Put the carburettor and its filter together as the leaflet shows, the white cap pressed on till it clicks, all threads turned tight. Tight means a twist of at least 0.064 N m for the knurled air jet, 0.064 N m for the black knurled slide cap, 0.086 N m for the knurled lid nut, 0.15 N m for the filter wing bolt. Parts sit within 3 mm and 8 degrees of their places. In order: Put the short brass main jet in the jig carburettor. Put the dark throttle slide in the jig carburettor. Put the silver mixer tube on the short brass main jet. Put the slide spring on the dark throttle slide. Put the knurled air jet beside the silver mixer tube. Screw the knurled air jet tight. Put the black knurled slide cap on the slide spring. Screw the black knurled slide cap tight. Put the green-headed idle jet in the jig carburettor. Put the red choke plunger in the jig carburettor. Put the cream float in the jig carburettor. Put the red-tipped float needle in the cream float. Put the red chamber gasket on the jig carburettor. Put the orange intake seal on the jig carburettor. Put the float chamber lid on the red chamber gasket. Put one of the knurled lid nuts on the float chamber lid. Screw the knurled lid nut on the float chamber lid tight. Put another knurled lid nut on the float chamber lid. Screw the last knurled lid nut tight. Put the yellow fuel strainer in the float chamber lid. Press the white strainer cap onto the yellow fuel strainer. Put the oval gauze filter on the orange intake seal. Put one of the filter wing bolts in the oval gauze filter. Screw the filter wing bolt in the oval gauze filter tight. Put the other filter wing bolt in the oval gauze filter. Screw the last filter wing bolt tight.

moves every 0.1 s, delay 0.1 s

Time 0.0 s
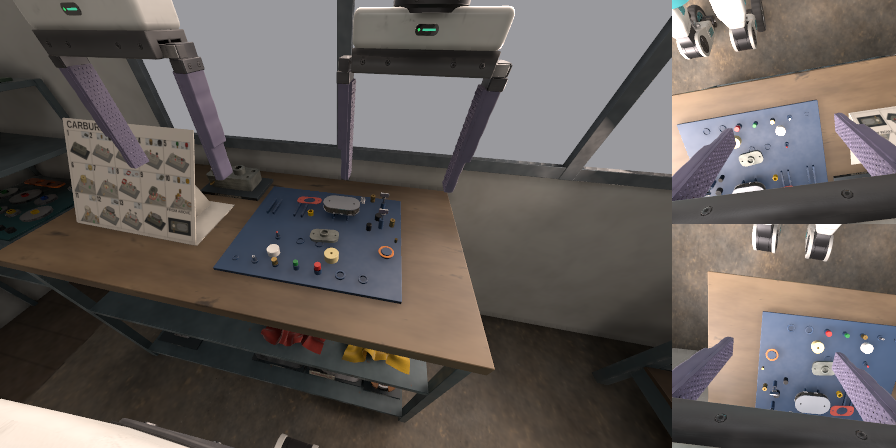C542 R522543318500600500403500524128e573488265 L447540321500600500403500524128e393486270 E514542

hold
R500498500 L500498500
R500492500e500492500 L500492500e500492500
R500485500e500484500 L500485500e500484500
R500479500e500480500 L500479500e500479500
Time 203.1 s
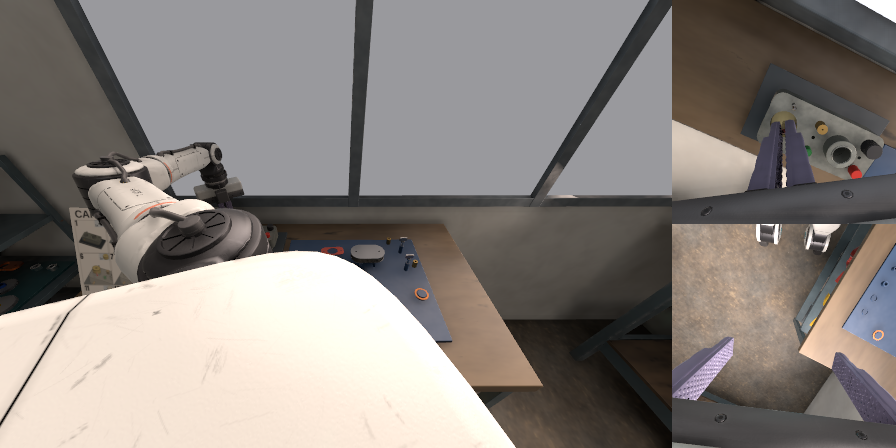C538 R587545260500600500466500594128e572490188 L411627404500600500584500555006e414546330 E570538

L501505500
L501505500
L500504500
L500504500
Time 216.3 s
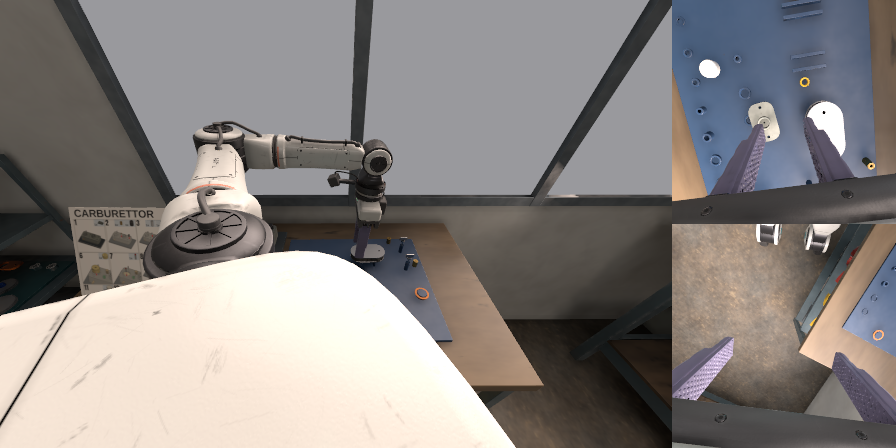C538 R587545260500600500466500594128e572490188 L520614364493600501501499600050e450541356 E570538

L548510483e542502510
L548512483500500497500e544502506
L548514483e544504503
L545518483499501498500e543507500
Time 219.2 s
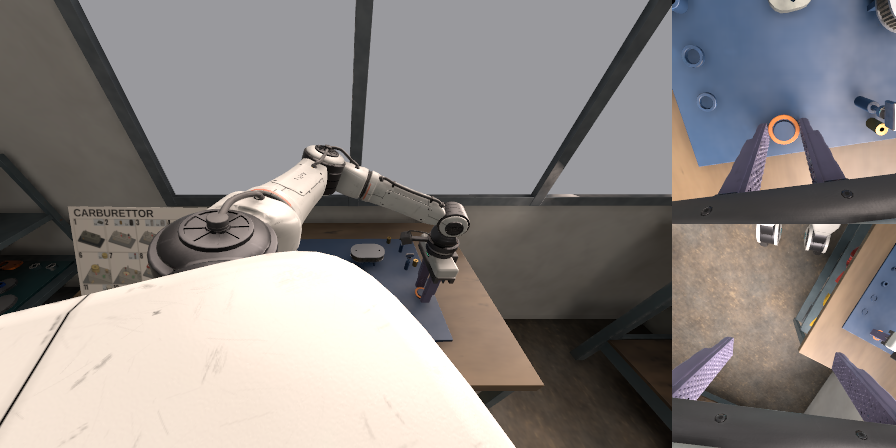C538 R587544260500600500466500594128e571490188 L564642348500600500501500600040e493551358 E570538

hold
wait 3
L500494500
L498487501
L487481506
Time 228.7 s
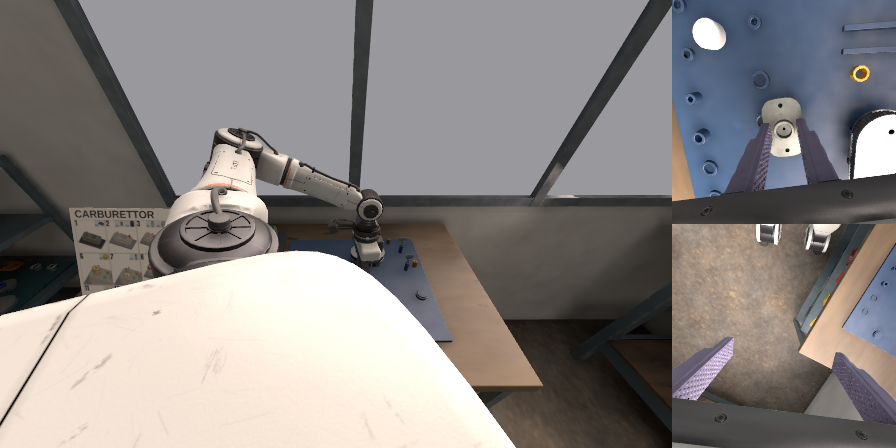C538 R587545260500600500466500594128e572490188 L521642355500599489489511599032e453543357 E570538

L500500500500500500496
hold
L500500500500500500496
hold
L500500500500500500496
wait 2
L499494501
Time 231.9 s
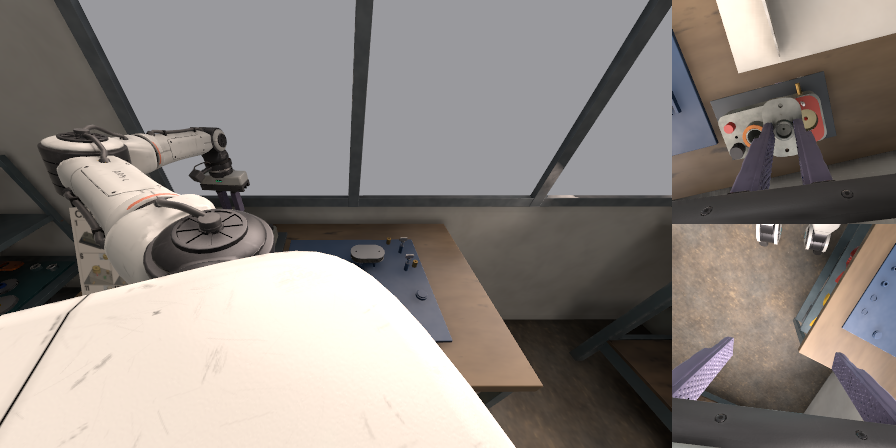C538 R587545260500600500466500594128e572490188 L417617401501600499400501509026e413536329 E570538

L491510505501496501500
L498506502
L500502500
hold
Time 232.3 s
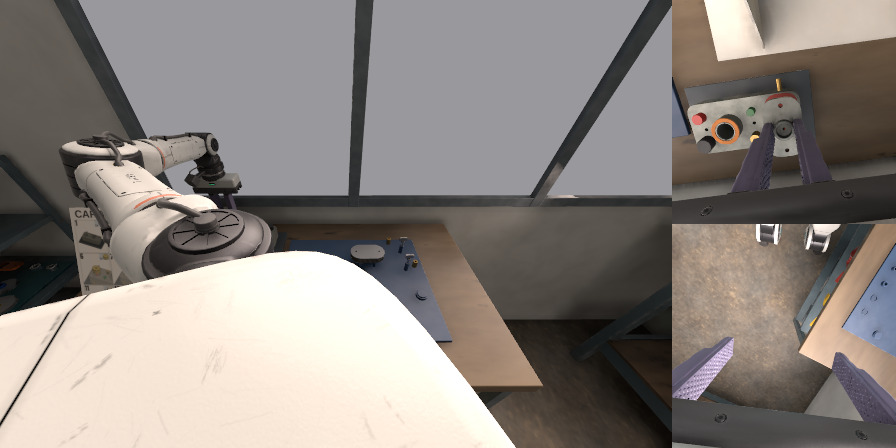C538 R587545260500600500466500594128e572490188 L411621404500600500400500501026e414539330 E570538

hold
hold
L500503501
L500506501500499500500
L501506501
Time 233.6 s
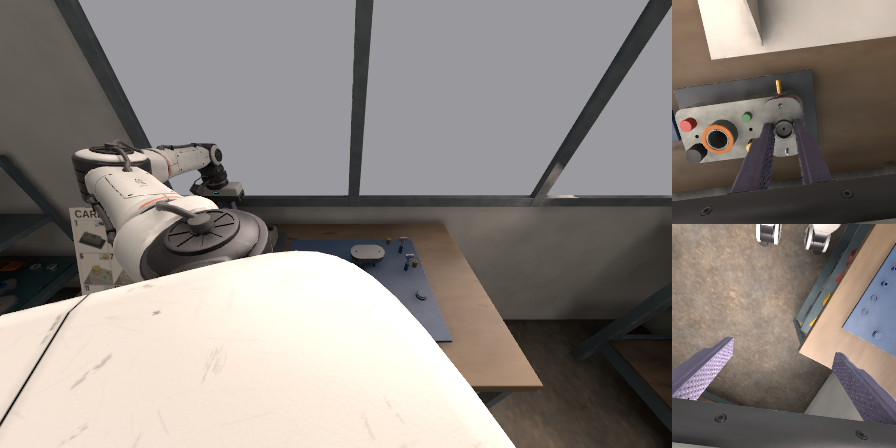C538 R587545260500600500466500594128e572490188 L411628404500600500400500500026e415542332 E570538

hold
hold
L500501500
hold
L500500500
hold
hold
L500500500500500500510
L500500500500500500506
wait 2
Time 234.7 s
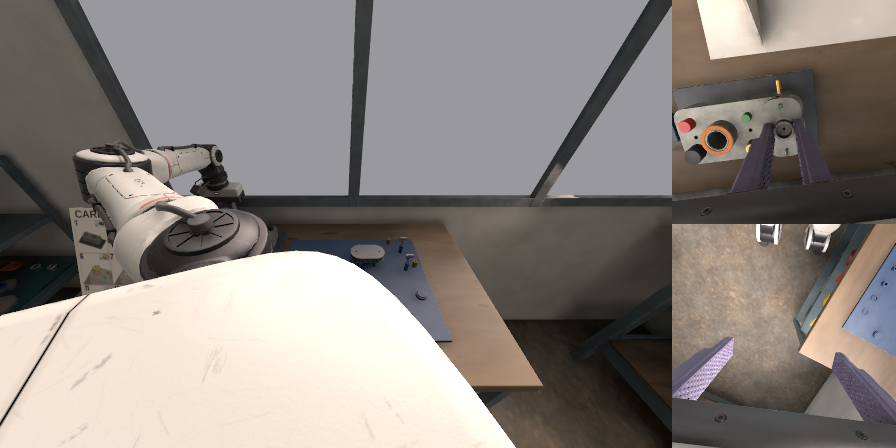C538 R587545260500600500466500594128e572490188 L411628404500600500400500500026e415542332 E570538

hold
hold
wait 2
L500494499
L504488499
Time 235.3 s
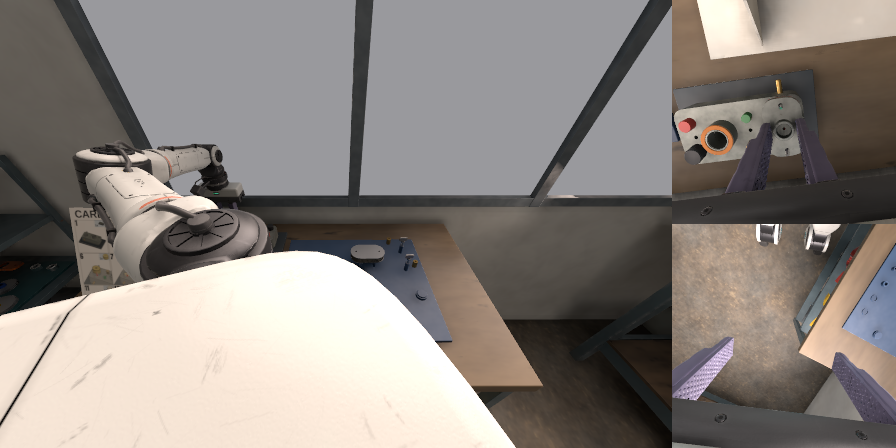C538 R587545260500600500466500594128e572490188 L411628404500600500400500500032e415542332 E570538

L519486500500497500500
L535487501500494500494
L546490501500493500500e503496505
L552494500499493499500
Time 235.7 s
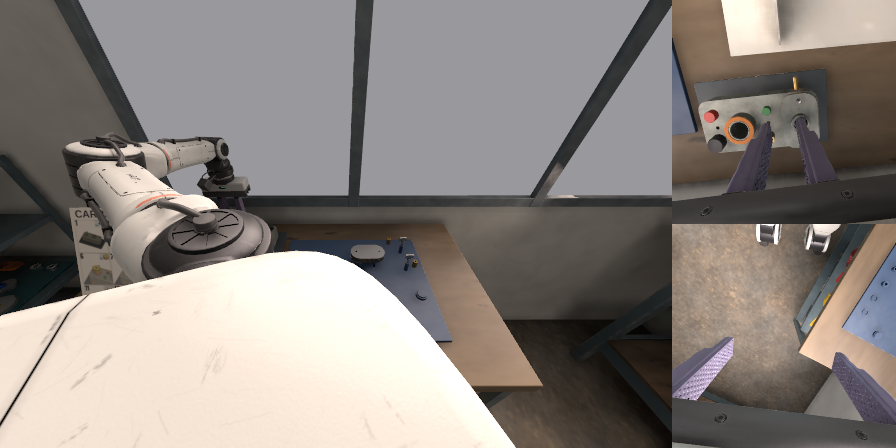C538 R587545260500600500466500594128e572490188 L419623404500600500400500495032e414538331 E570538

L553497500500492499500
L553498501500492500500
L554498501500492500500
L554500500500493499500
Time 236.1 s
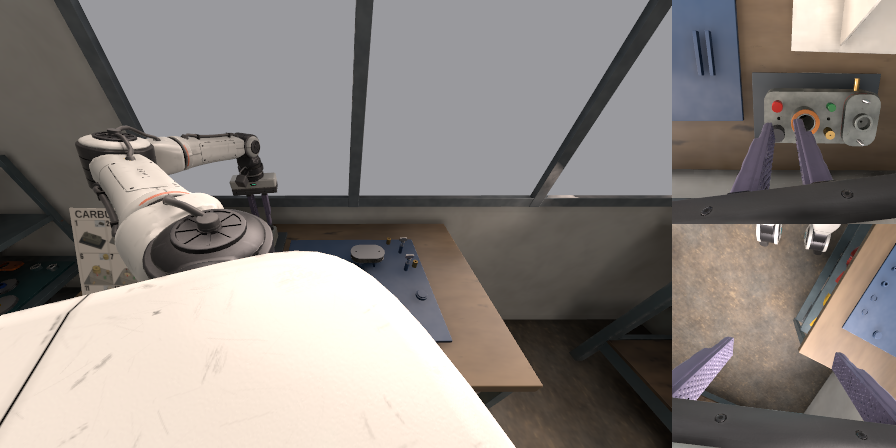C538 R587545260500600500466500594128e572490188 L443621404499600500401499484026e418537335 E570538

L553501500500493499500
L553501501500492499500
L554501501500492500500
L554501500500492500500e526507520
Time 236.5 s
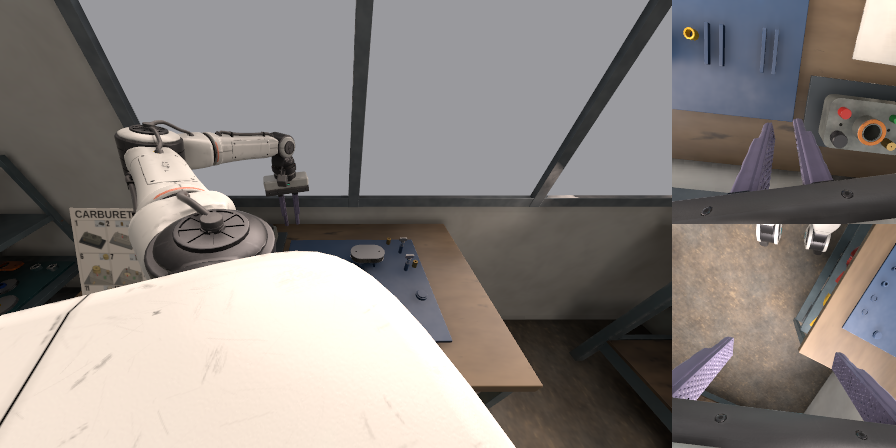C538 R587545260500600500466500594128e572490188 L467621405500600500404500472026e426537343 E570538

L553502500500493499500
L553502501500493499500
L553503501500492500500
L553504501500492500500
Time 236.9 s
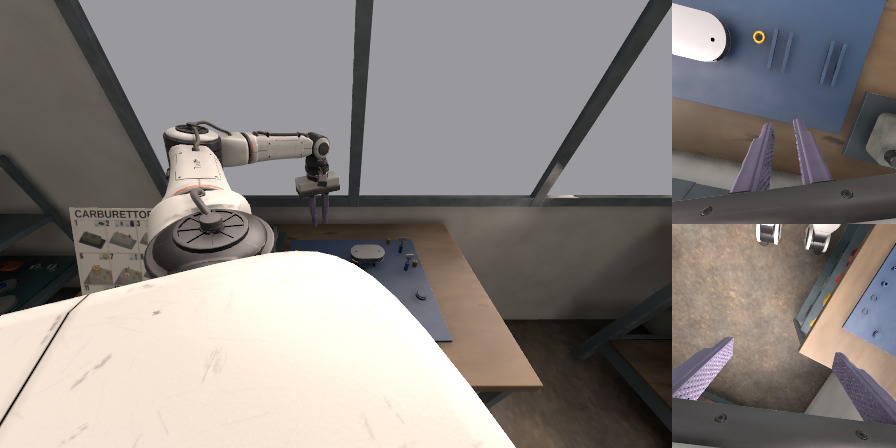C538 R587545260500600500466500594128e572490188 L491622404500600500408500461026e439539352 E570538

L553504501500492499500
L553504501500492499500
L553505500501493500500
L553507500501493500500
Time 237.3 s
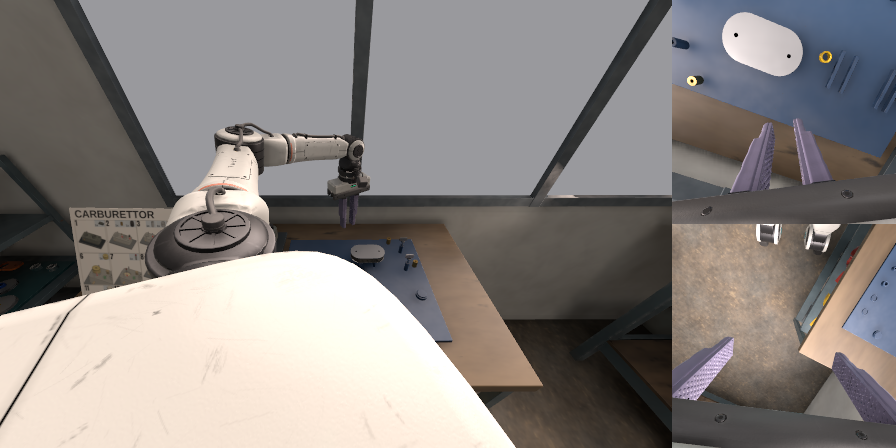C538 R587545260500600500466500594128e572490188 L515623405500600499414500450026e457542358 E570538

L553508501500492500500
L551509501500492500500e552506501
L547511501501493499500
L541512501501494499500
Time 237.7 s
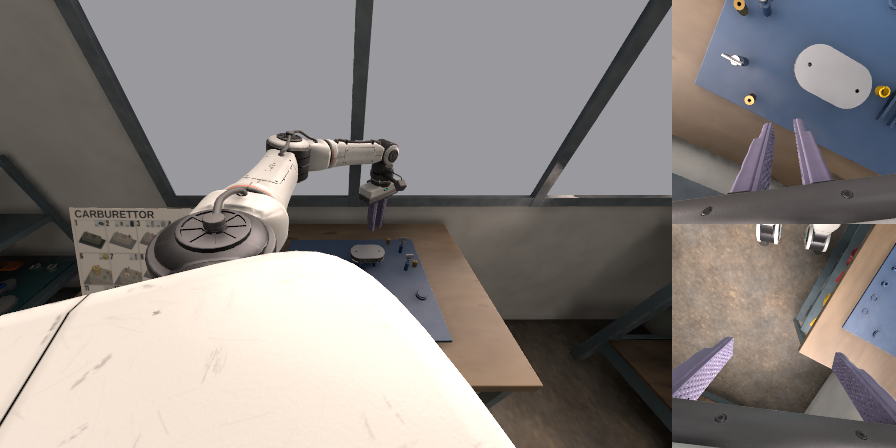C538 R587545260500600500466500594128e572490188 L538627404499600499420499440026e480546360 E570538

L525514500501496500500
L511512501
L502507501
hold
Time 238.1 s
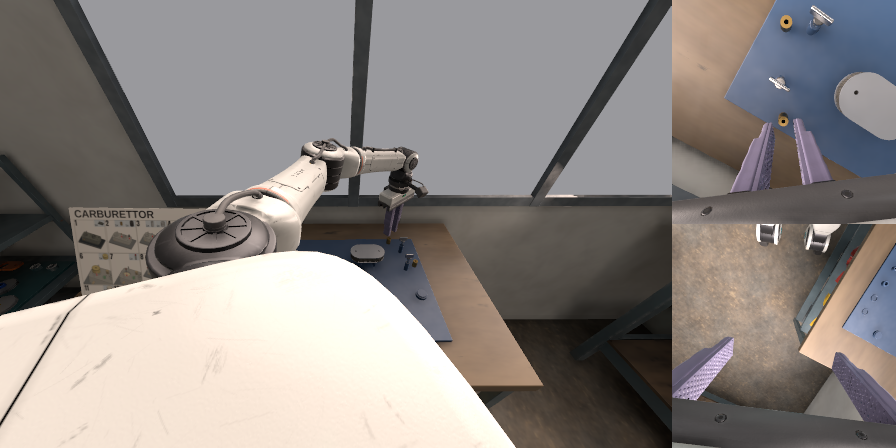C538 R587545260500600500466500594128e571490188 L550632405499600500424499435026e494549358 E570538

hold
L501506500
L501512500
L500516499
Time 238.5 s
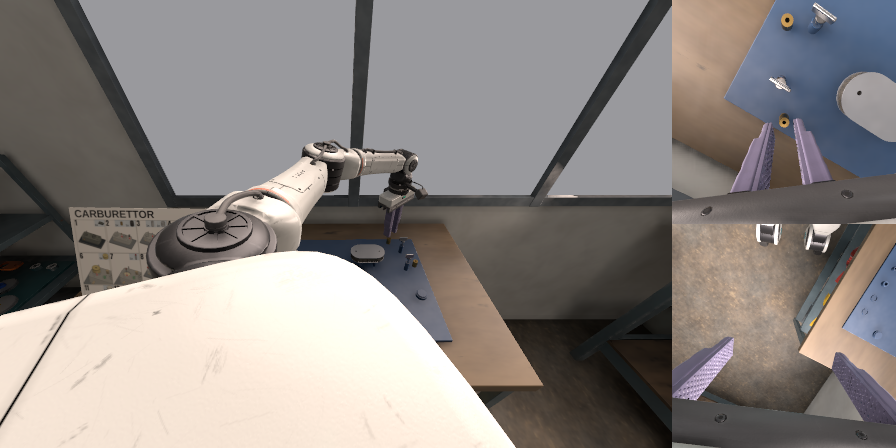C538 R587545260500600500466500594128e572490188 L550634405500600500424500435026e494550358 E570538

L499516500
L500513500
L500509499
L500504500
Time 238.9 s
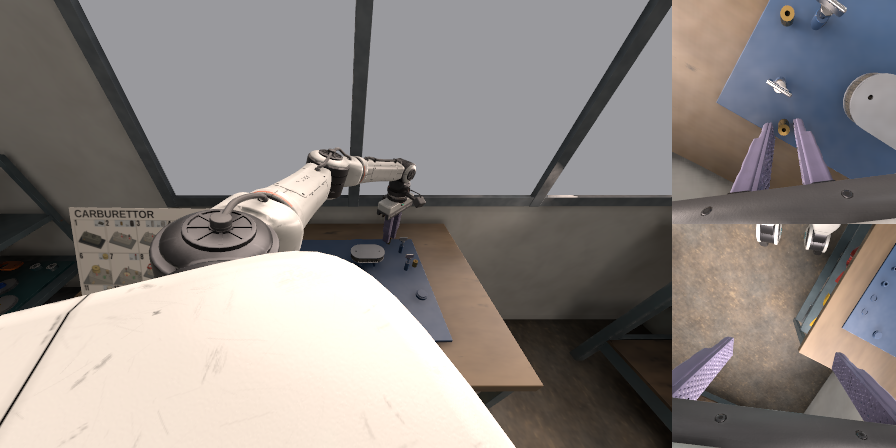C538 R587545260500600500466500594128e572490188 L550641404500600500424500435026e496553357 E570538

hold
hold
L500500500500499500475
hold
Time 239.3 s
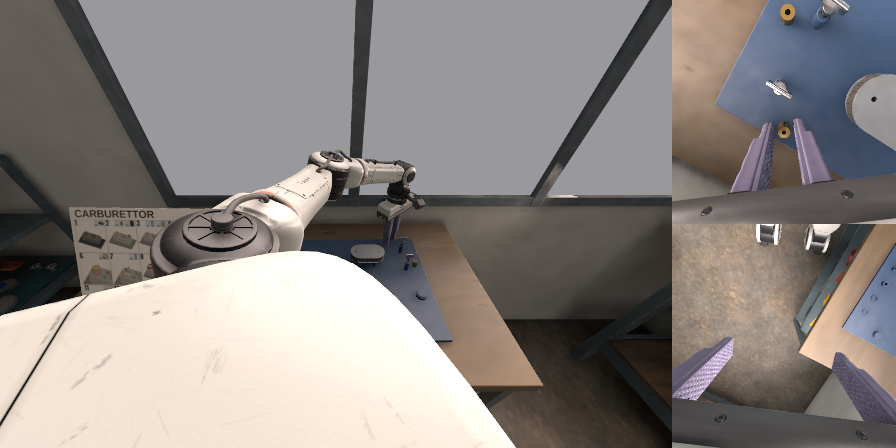C538 R587545260500600500466500594128e572490188 L550642404500600500424500435026e496554357 E570538

L500500500500500500500
hold
hold
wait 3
L499494500
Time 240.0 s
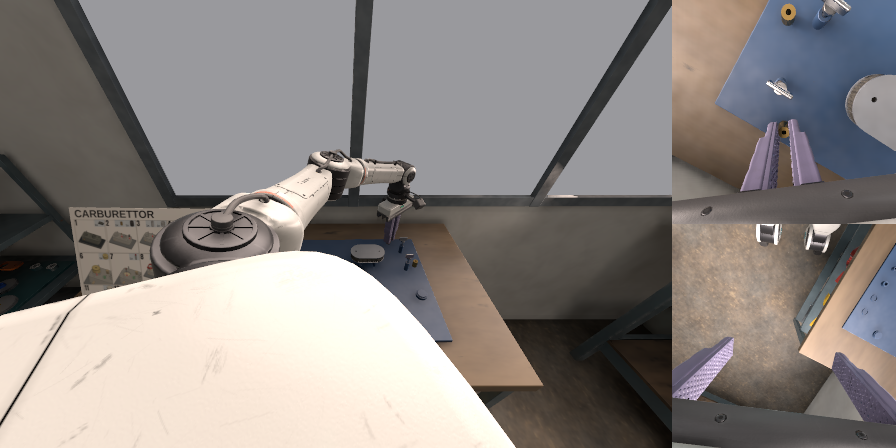C538 R587545260500600500466500594128e572490188 L550642404500600500424500435014e496554357 E570538

L496486500500498500500
L484478501500493500500
L470474501500488500500
L458476502499485499500
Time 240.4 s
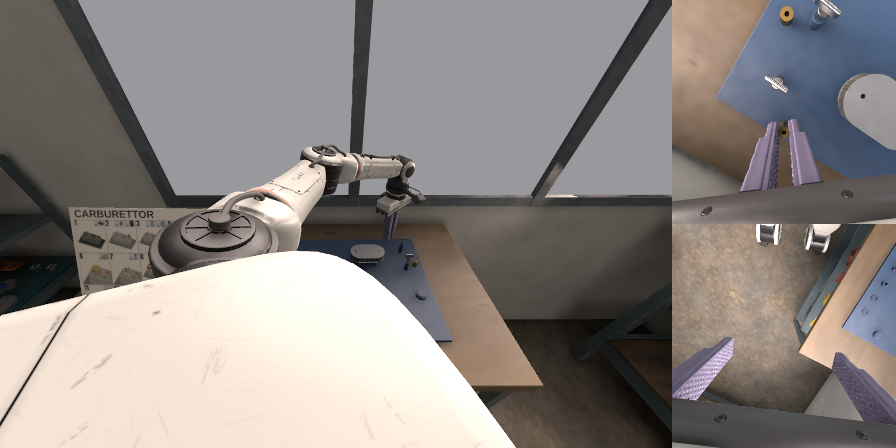C538 R587545260500600500466500594128e571490188 L547636404500600501428500431014e490550358 E570538

L451480502499484500500
L448484502499483500500
L448486502499483500500
L447487502499483500500
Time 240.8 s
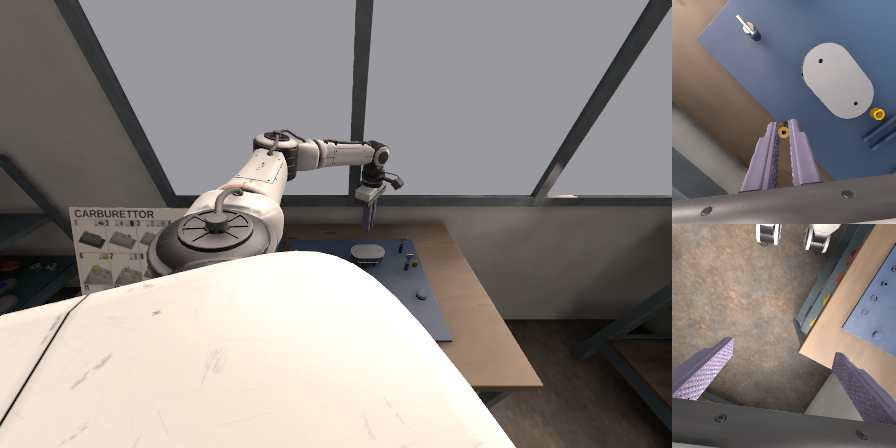C538 R587545260500600500466500594128e572490188 L527627406500600501447501415014e468545360 E570538

L447489503499483501500
L447490503500484501500
L447491502500484500500
Re500500499 L446492502500483500500e465496485
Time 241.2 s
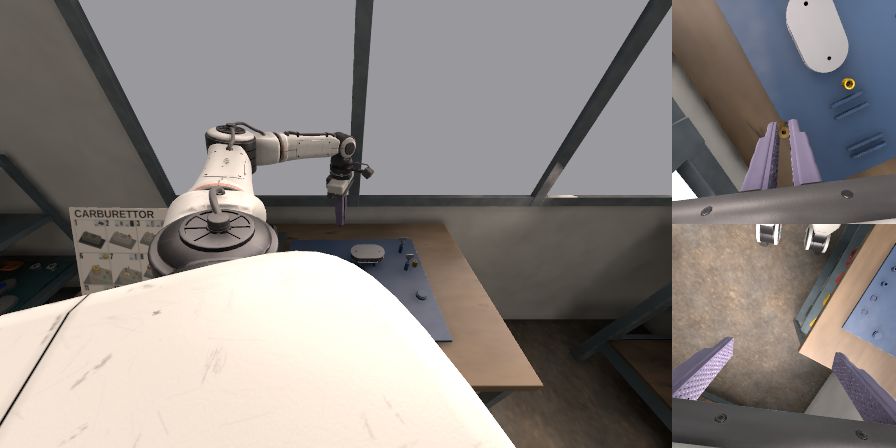C538 R587545260500600500466500594128e572490188 L503622407500600500470500404014e449540356 E570538

L446492503499483500500e468499484
L447493503499484500500
L446494503500484501500
L446494503500484501500
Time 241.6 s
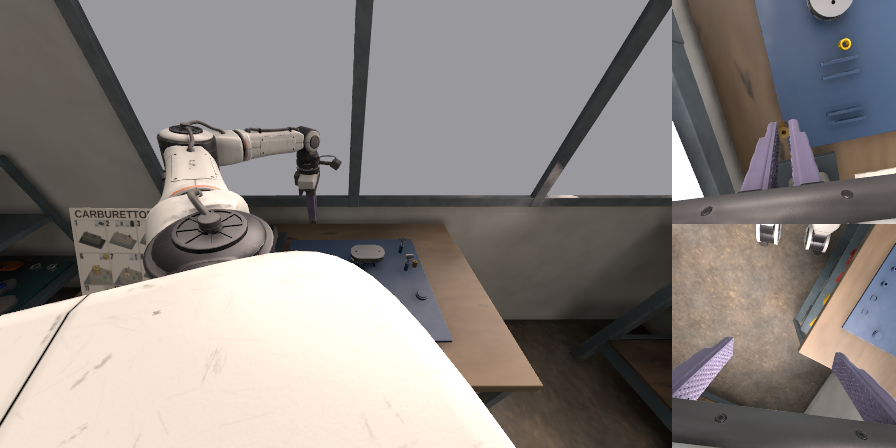C538 R587545260500600500466500594128e572490188 L479618408501600500496500400014e434539349 E570538

L446495503500484500500
L446496502500484500500
L446496502500484501500e484501486
L446497503500484501500
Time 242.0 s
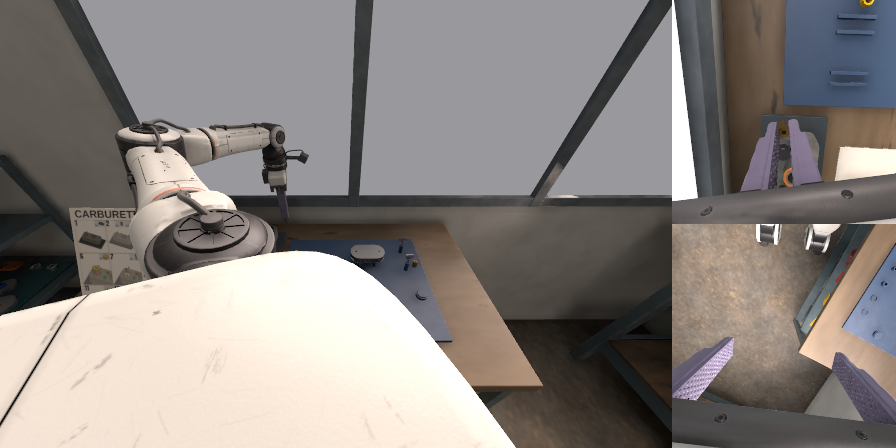C538 R587545260500600500466500594128e572490188 L454616410501600500521500402014e425537341 E570538

L446499503500484501500
L446500503500484501500
L446501503500484500500
L450504502500485500500
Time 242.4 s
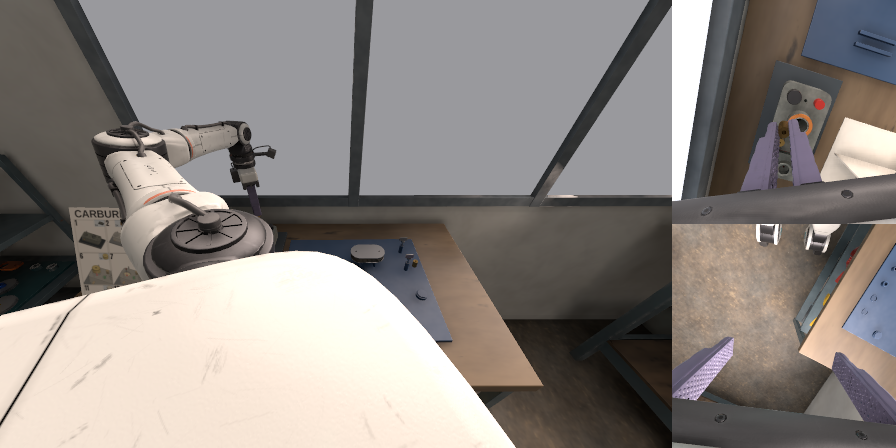C538 R587545260500600500466500594128e572490188 L430615411500600500545500411014e420537337 E570538

L457507502501487501500
L473510502501492501500
L489511501500496501500
L497507501
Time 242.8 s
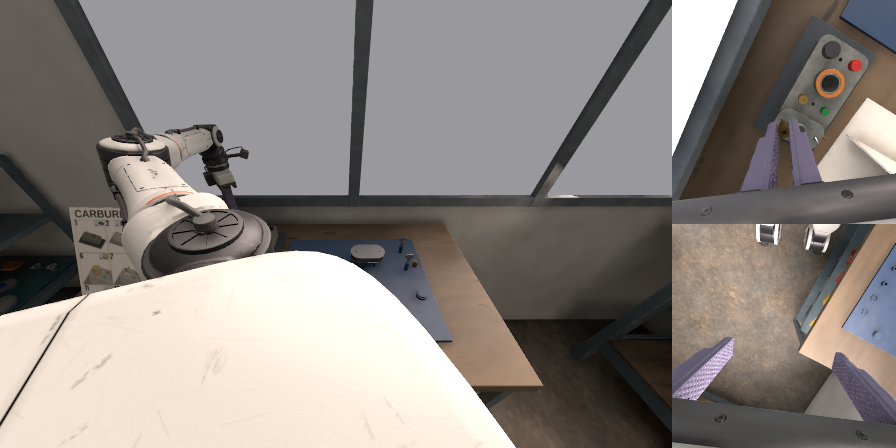C538 R587545260500600500466500594128e572490188 L412618412501600500561500421014e421540338 E570538

hold
L500500500
hold
hold
L501503500
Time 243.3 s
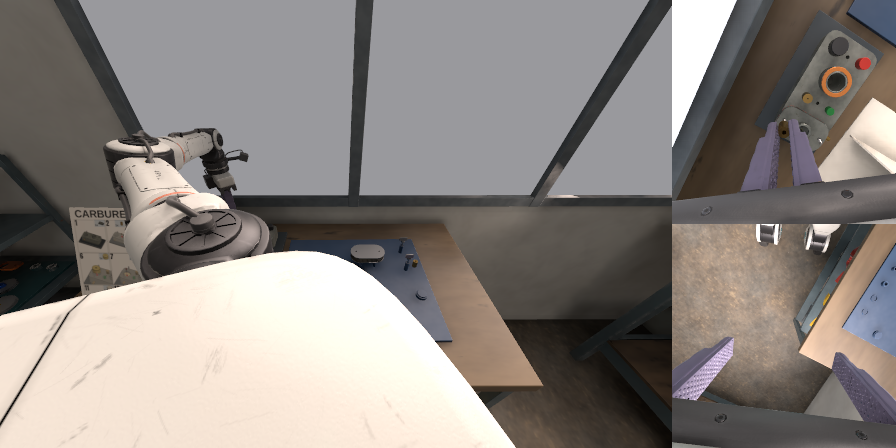C538 R587545260500600500466500594128e572490188 L411620412500600500562500422014e421541339 E570538

L501505500
L500505500
L500505500
L500506500
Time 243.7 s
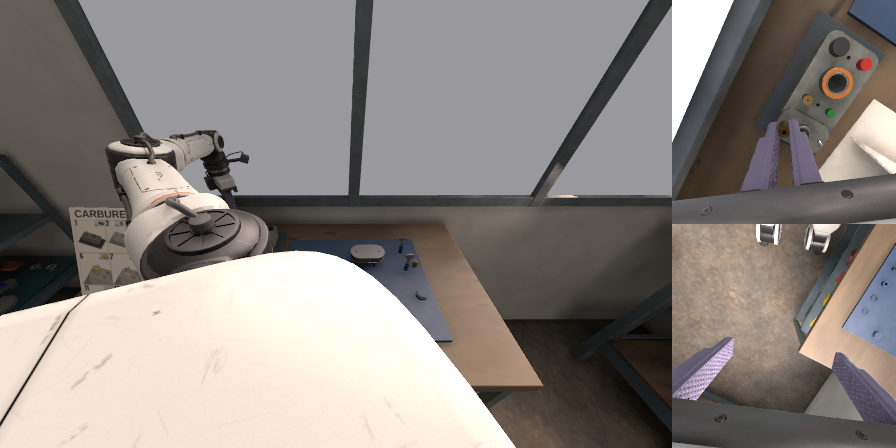C538 R587545260500600500466500594128e572490188 L411622412500600500562500422014e421541339 E570538

L500507500
L500507500
L500505500
hold
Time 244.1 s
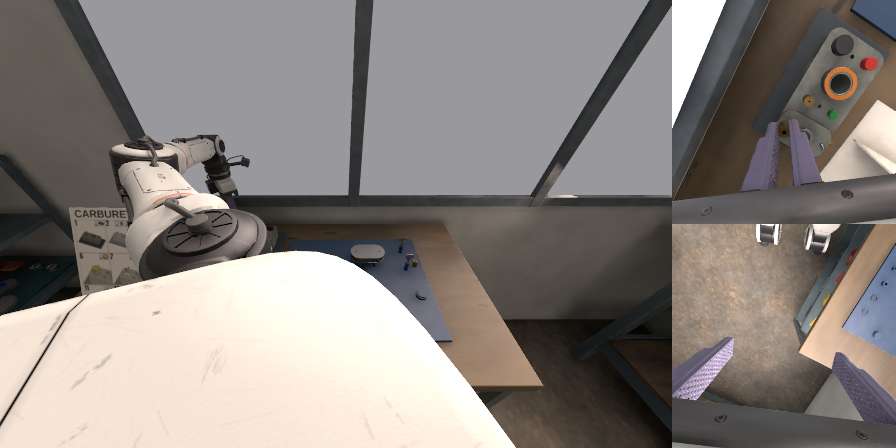C538 R587545260500600500466500594128e572490188 L411625412500600500562500422014e422543339 E570538

hold
hold
L500502500500523499500
L500502500500545499500
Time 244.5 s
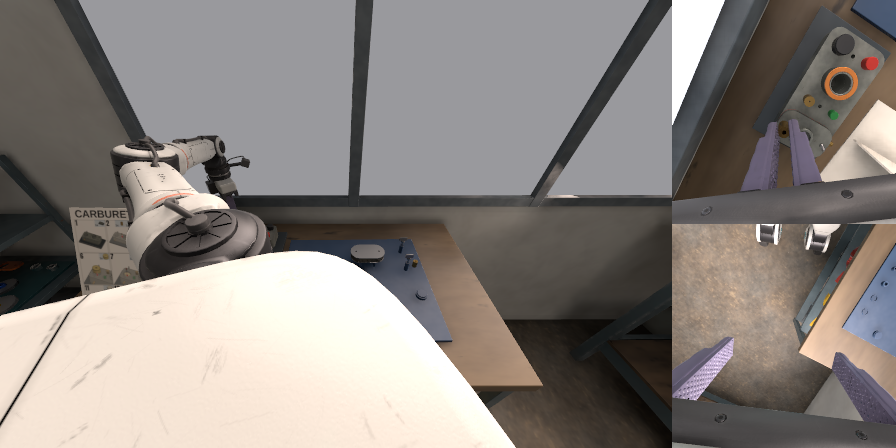C538 R587545260500600500466500594128e572490188 L411625412500600500558500419014e422543339 E570538

L500502500500553500500
L500502500500554500500
L500502500500554500500
L500502500500554500500
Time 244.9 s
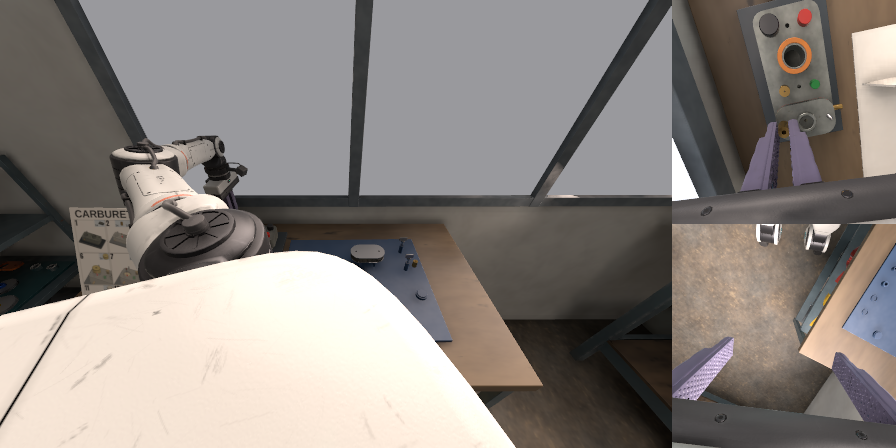C538 R587545260500600500466500594128e572490188 L411625412500600500482500402014e421544339 E570538

L500502500500554500500
L500501500500554500500
L500501500500554500500
L500501500500554500500
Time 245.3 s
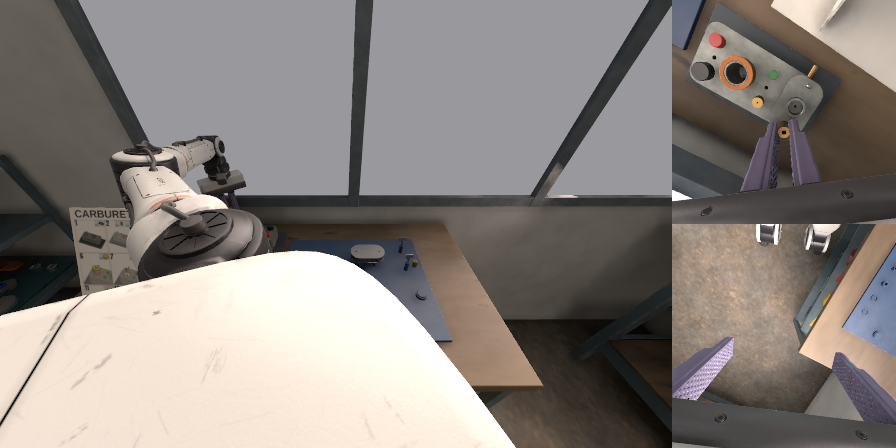C538 R587545260500600500466500594128e572490188 L411625412500600500416500446014e421545339 E570538

L500501500500554500500
L500501500500554500500
L500501500500554500500
L500501500500554500500
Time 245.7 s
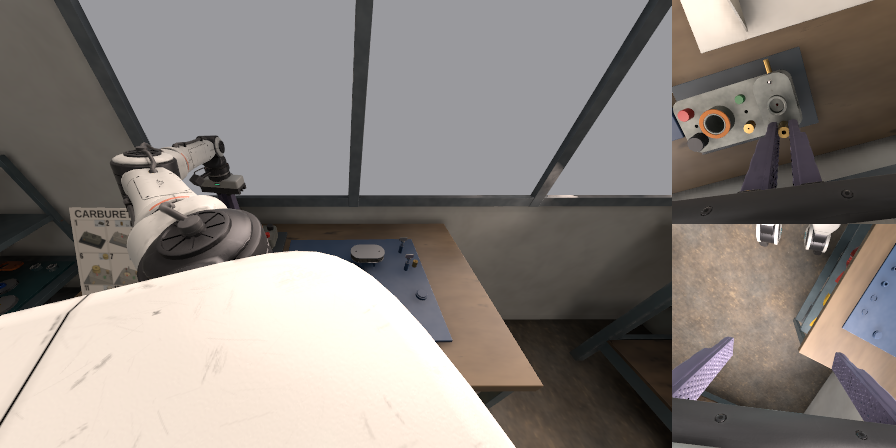C538 R587545260500600500466500594128e572490188 L411625412500600500403500525014e421546339 E570538

L500501500500554500500
L500501500500554500500
L500501500500554500500
L500501500500554500500
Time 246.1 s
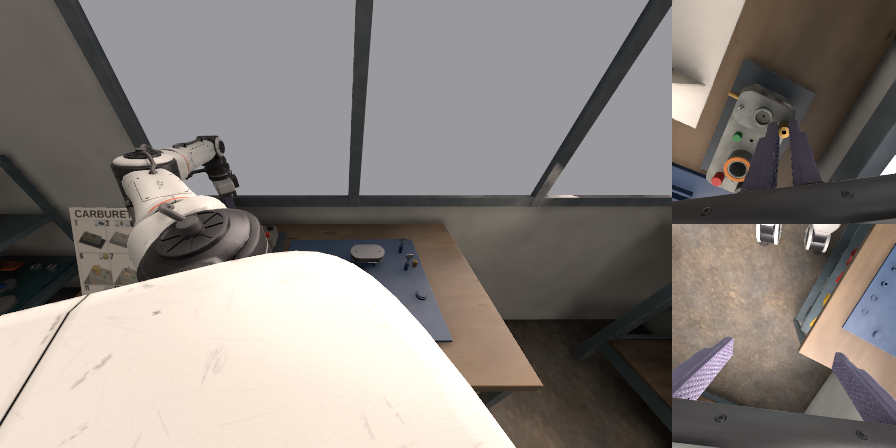C538 R587545260500600500466500594128e572490188 L411625412500600500453500588014e421546339 E570538

L500500500500554500500
L500500500500553500500
L500500500500553500500
L500500500500550500510
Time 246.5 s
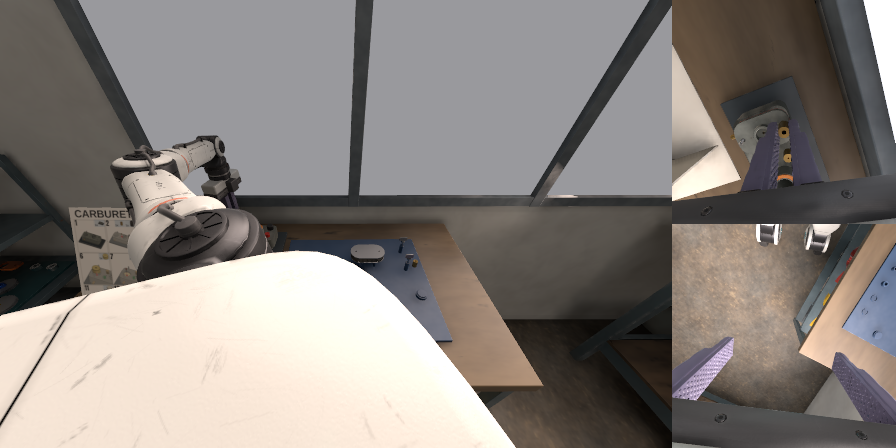C538 R587545260500600500466500594128e572490188 L411625412500600500532500595014e421547338 E570538

L500500500500531500508
hold
L500500500500501500500
L500500500500496500500
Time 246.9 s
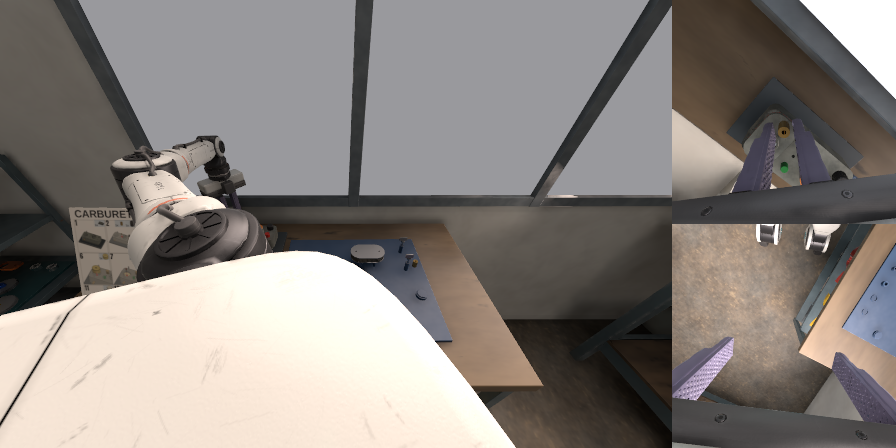C538 R587545260500600500466500594128e572490188 L411625412500600500565500576024e421547338 E570538

L500500500500478500500
L500500500500459500500
L500500500500451500500
L500500500500450500500e500497500
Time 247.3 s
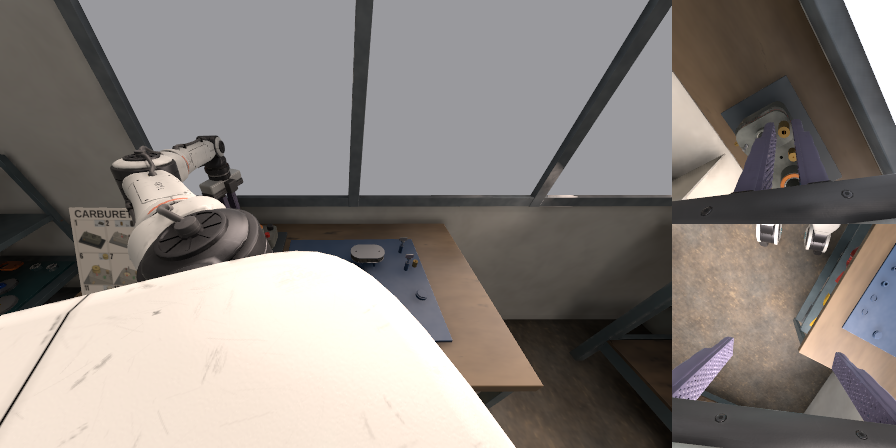C538 R587545260500600500466500594128e572490188 L411625412500600500528500596022e421547338 E570538

L500501500500449500500
L500500500500449500500
L500500500500449500500
L500500500500449500500
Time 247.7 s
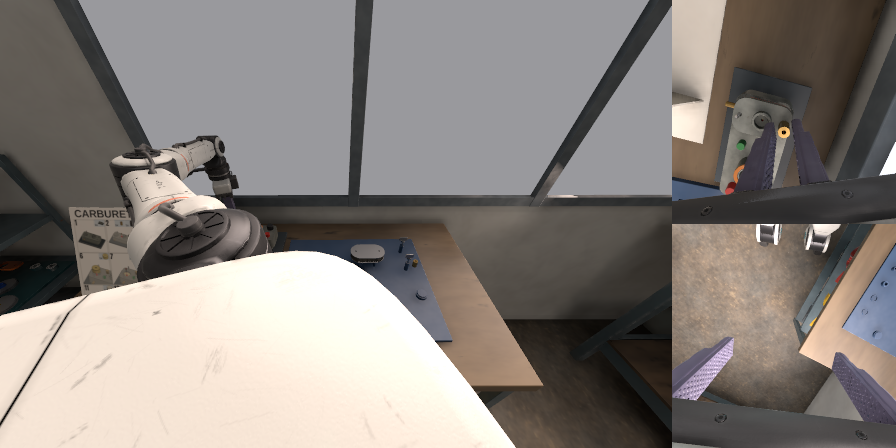C538 R587545260500600500466500594128e572490188 L411625412500600500452500588022e421546338 E570538

L500500500500450500500
L500500500500450500500
L500500500500449500500
L500500500500449500500
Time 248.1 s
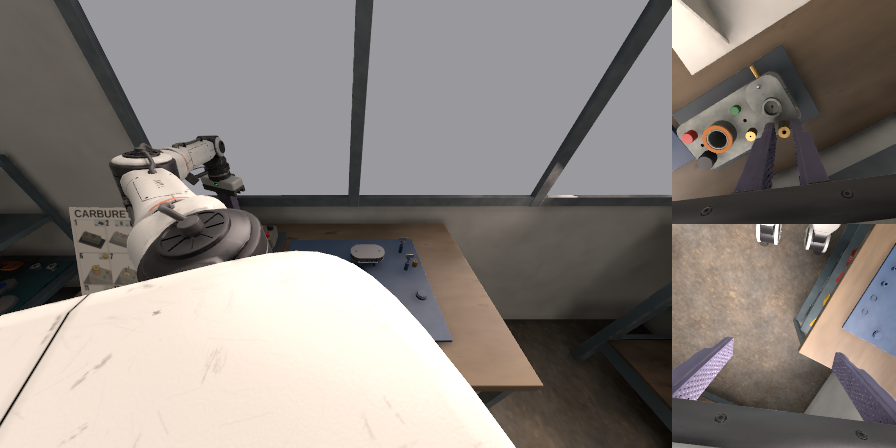C538 R587545260500600500466500594128e572490188 L411625412500600500404500529022e421546338 E570538

L500500500500449500500
L500500500500449500500e501496502
L500500500500449500500
L500500499500450500500
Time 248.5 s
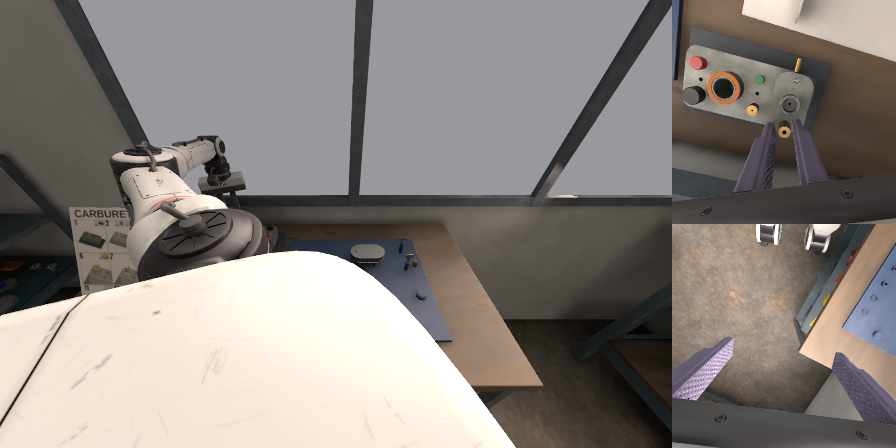C538 R587545260500600500466500594128e572490188 L411625412499600500412500453022e421545339 E570538

L500500500500450499500
L500500500500449499500
L500500500500449500500
L500500500500453500500
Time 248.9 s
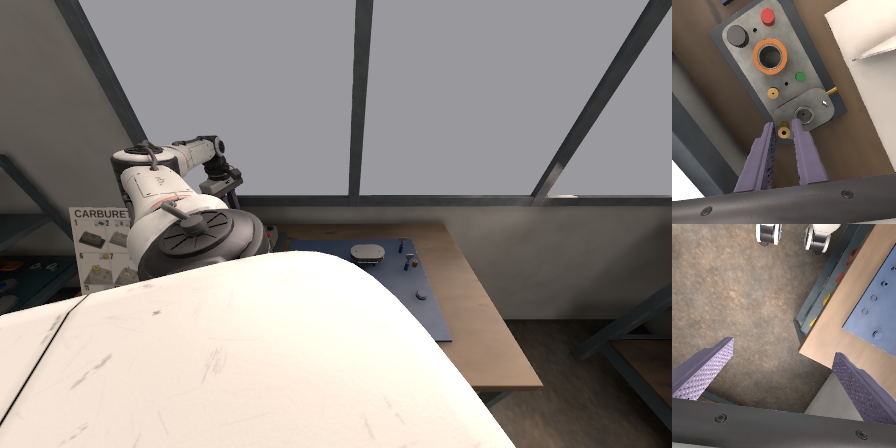C538 R587545260500600500466500594128e572490188 L411625412500600500471500404022e422545339 E570538

L500500500500471500500
L500500500500490500500
hold
L500500500500500500479
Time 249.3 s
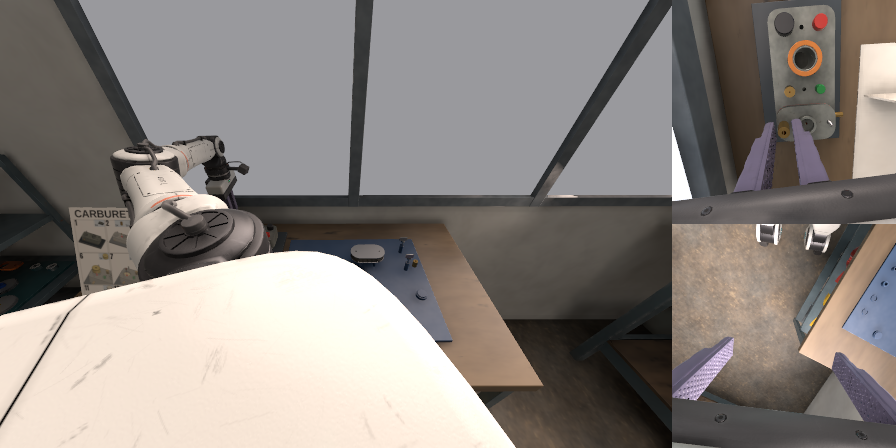C538 R587545260500600500466500594128e572490188 L411625412500600500506500400022e422544339 E570538

hold
hold
hold
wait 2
L500500500500522500500
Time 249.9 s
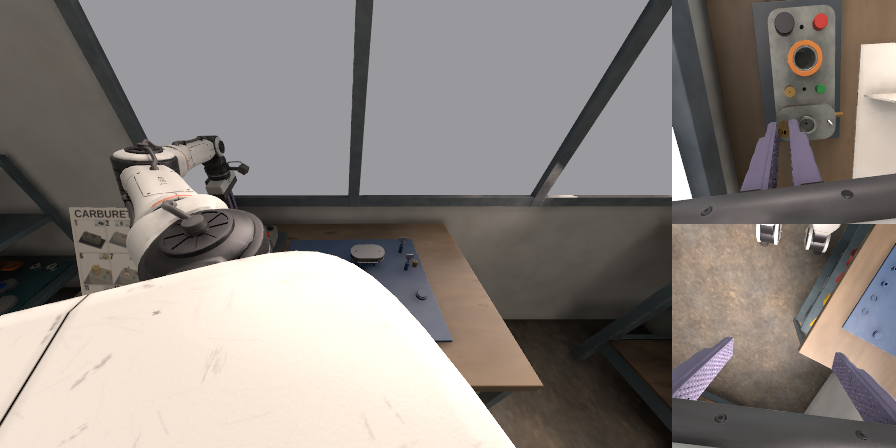C538 R587545260500600500466500594128e572490188 L411625412500600500506500400014e422544339 E570538

L500500500500544500500
L500500500500550500500
L500500500500551500500
L500500500500551500500
